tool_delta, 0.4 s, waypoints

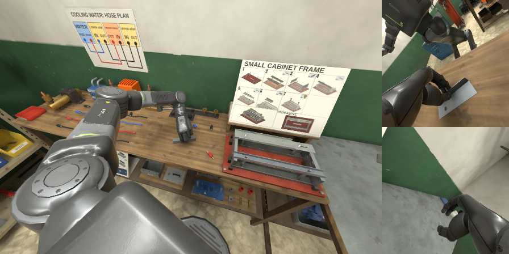R 622 342 103, 53 84 4, 77 -51 39, 33, tips 15 23 124, 24 70 125, 7 71 125, -10 40 66, -22 39 60. L -40 553 433, 17 98 -13, -13 15 98, 1, tips 15 -39 125, 24 -56 126, 6 -56 125, -10 -40 66, -21 -39 59. Base. Head 34 46. Camera 579, -1 72 69, 100 1 0

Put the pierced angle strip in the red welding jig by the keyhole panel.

R500500500500500500499t500500500i500500500m500499500r500501499l500500500 L499498489500500500499t501488495i500506498m500505498r500500498l500500498 B500500500
